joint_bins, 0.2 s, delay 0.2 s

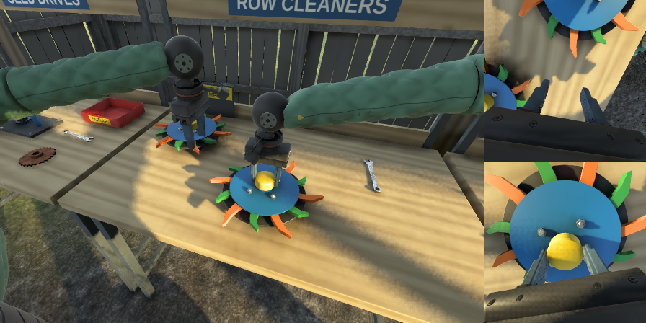R joints 105 18 -105 114 -82 75 93, 600 113 82, 0 0 -100, 0 100 0, 55. L joints 94 67 -82 127 97 -98 -30, 600 317 181, 0 0 -100, -100 1 0, 54. Torso joints 598. Base. Camera 144 31 518, 74 24 -63, 31 -95 0

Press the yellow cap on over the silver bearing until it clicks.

128 128 128 128 128 128 128 104 128 128 128 128 128 128 128 125 128 128 128 128
